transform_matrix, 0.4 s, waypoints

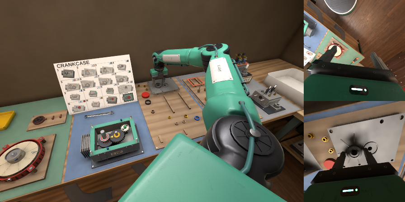R 594 -687 40, 0 0 -100, -51 -86 0, 60. L 465 315 428, 0 0 -100, 0 100 0, 110. Base. Head -49 42. Camera 110 -64 598, 49 -55 -68, -75 -66 0
right matrix: 0.858 -0.514 0.001 0.594 -0.514 -0.858 0.003 -0.687 0.000 -0.003 -1.000 0.040; gripper: 0.060
left matrix: -1.000 0.000 -0.002 0.465 0.000 1.000 0.001 0.315 0.002 0.001 -1.000 0.428; gripper: 0.110
base: 0.000 0.000 0.000
head: -0.849 0.739

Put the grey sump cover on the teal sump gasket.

right matrix: 0.858 -0.513 0.003 0.594 -0.513 -0.858 0.002 -0.686 0.002 -0.004 -1.000 0.036
left matrix: -1.000 0.000 -0.001 0.465 0.000 1.000 0.000 0.315 0.001 0.000 -1.000 0.429
head: -0.847 0.739
